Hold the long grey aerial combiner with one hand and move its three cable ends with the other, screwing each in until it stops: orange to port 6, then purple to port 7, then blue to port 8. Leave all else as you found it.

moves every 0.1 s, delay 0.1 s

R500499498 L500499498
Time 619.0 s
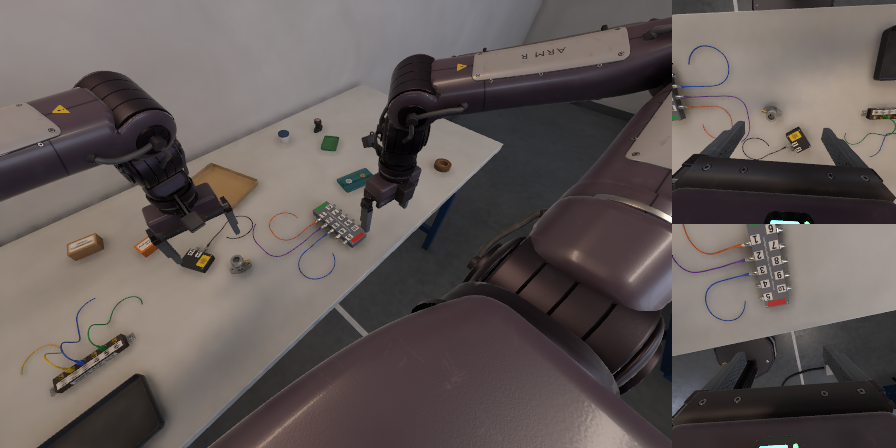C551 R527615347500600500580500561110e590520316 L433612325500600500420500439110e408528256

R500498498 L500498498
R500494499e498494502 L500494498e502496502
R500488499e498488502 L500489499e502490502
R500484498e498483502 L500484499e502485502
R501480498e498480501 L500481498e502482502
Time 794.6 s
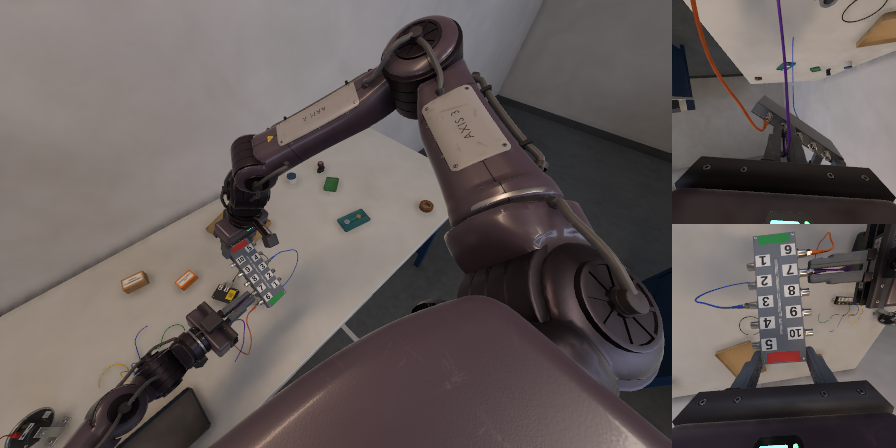C551 R437637340463593502444479420059e528534340 L446652315556522580425472560007e399604190

L501499499533512546500
L501499499533512546500
L501499499533512547500
L502499499533513547500
L502499499533513547500
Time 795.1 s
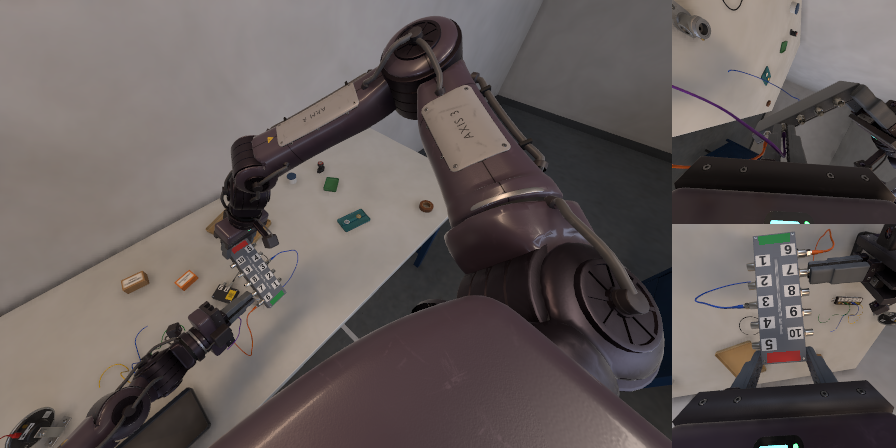C551 R437638340463593502444479420059e528534340 L446653315556521580497404527007e394599193

L501499499533512546500e492491511
L501499499533512546500
L501499499533513547500
L501500499533513547500
L501500499533513546500
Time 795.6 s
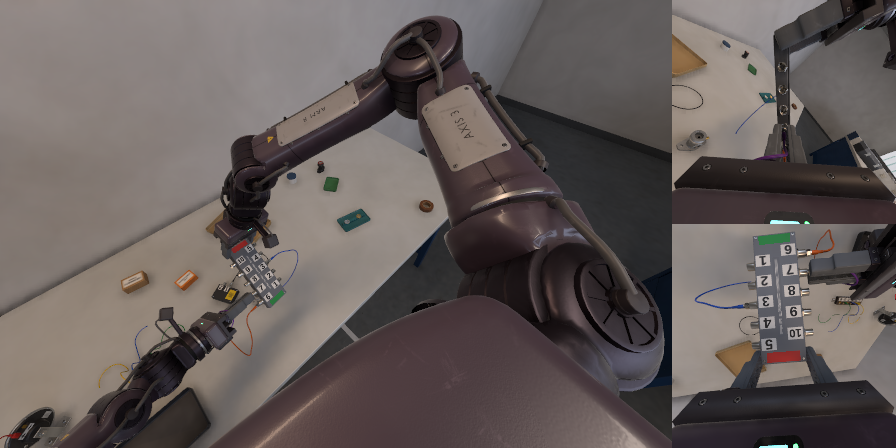C551 R437637340463593502444479420059e528534340 L446652315556521580573442464007e390593197

L502500498533513546500
L502500498533512547500
L501500499528510540500
L501499499519508528500e496493511
L501499499514506520500
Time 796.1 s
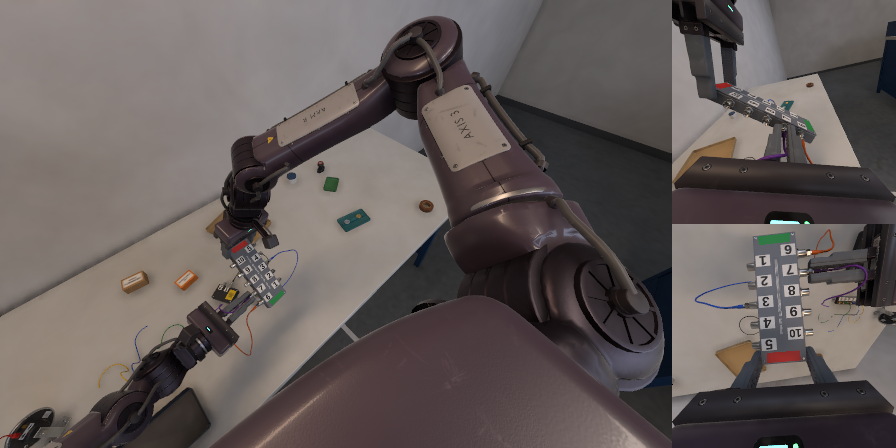C551 R437638340462593503444479420059e528534340 L447652315556521580570540441007e387589202

L501499499513505518500
L501499499513505518500e498494511
L502500499511504516500e495485521
L501500499506502509500
L501499499502501503500
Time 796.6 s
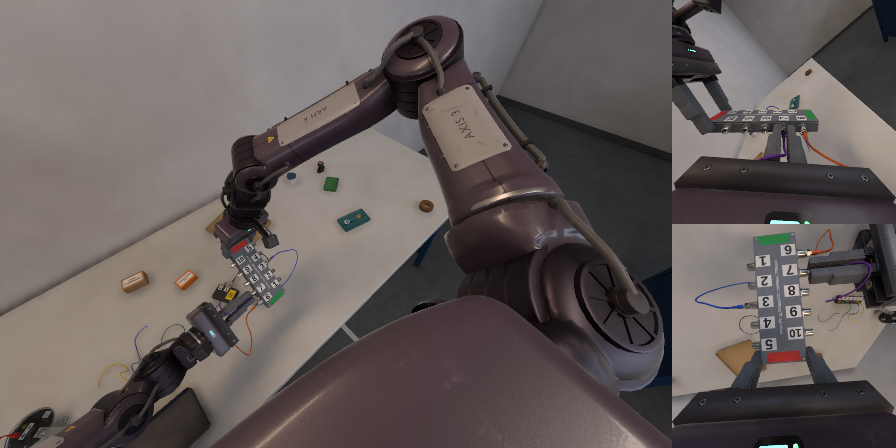C551 R437637340462593503444479420059e528534340 L447652315556521580545574449007e385585208

L501499499
hold
hold
hold
hold
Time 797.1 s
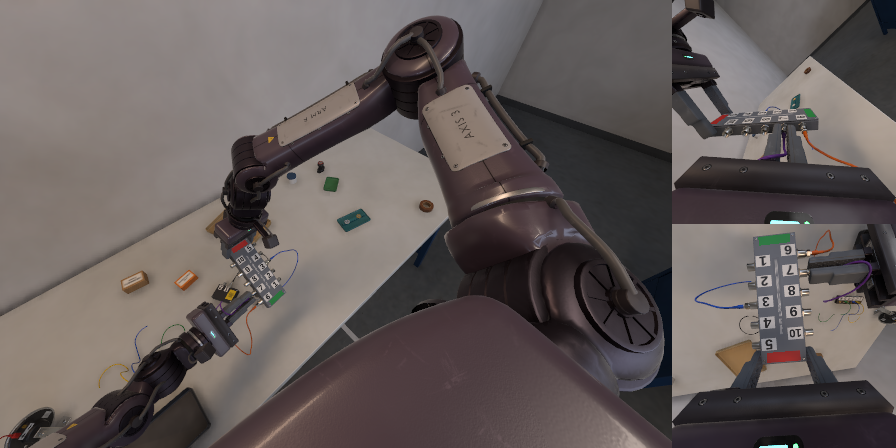C551 R437637340462593503444479420059e528534340 L447652315556521580543576450007e385584209

hold
hold
hold
hold
hold
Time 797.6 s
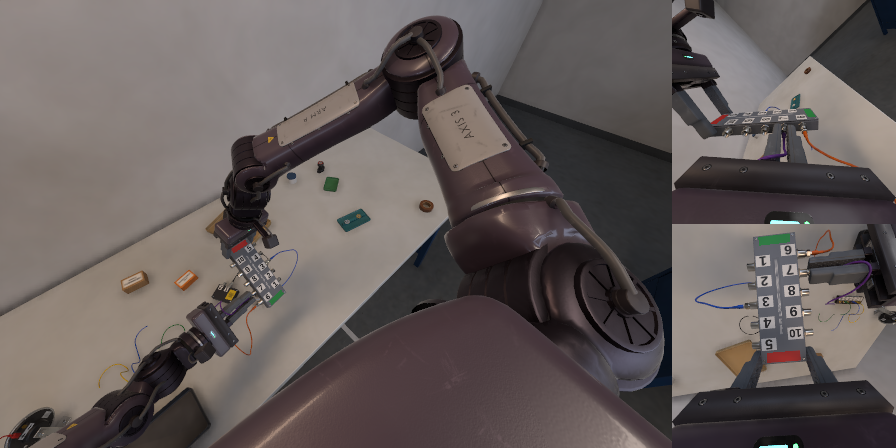C551 R437637340462593503444479420059e528534340 L447652315556521580543575450007e385584209

hold
hold
hold
hold
hold
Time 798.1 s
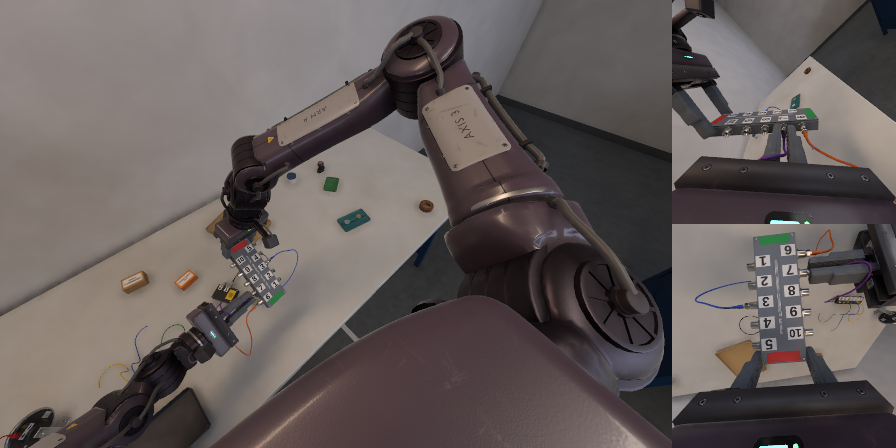C551 R437637340462593503444479420059e528534340 L447652315556521580543575450007e385584209

hold
hold
hold
hold
L501499499500500500510
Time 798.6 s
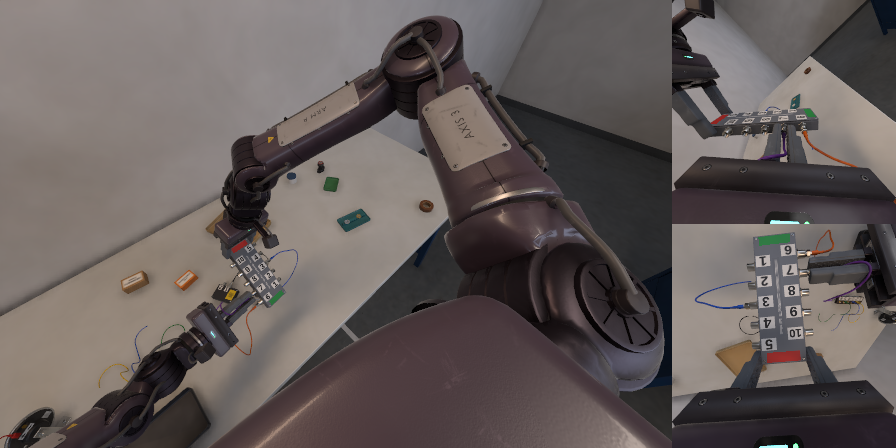C551 R437637340462593503444479420059e528534340 L447652315556521580543575450007e385584209

hold
hold
hold
hold
L499499497499500499500
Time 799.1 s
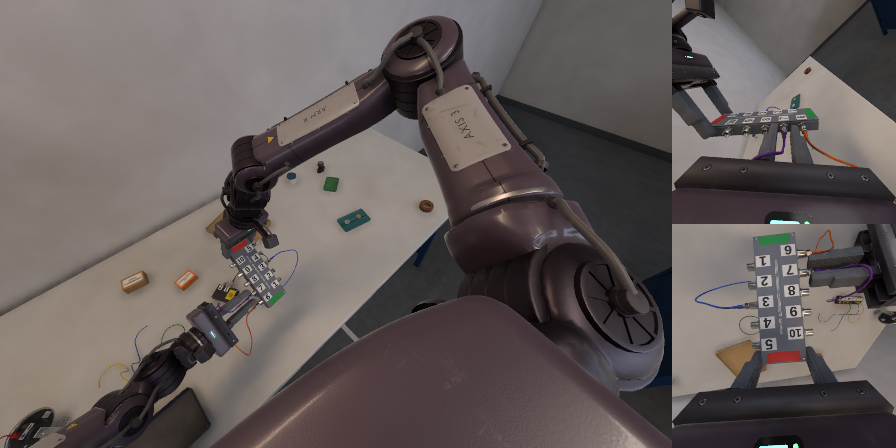C551 R437637340462593502444479420059e528534340 L447652315556521580543575450017e385584209

L497498494497499496500
L494496489494498491500
L492495484491496486500
R502499500499501499500 L490491478486494481500e495491480
R503500501498502500500 L490486473483493476500
